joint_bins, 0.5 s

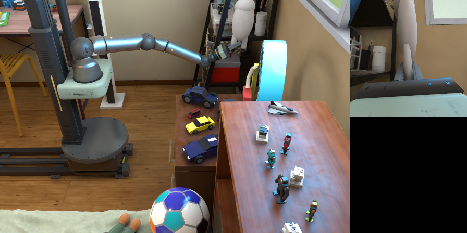R joints -39 97 -69 49 69 -54 -172, 883 190 293, 85 2 52, -2 -100 8, 18. Torso joints 284. Camera 543 -1525 1065, -2 80 -60, 100 0 -3

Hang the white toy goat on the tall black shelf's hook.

129 129 128 126 129 127 126 157 128
